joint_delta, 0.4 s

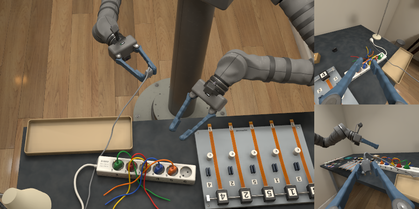R joints -3 21 -25 119 -101 48 -79, 411 46 161, 31 95 3, 95 -31 0, 34. L joints 32 67 -43 133 43 -67 -106, 560 263 202, 83 -18 -53, -21 -98 0, 26. Camera 1077 498 1248, -45 -28 -85, -55 83 3

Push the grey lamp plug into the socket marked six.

R620416440444374492633490 L471599511495504649437500
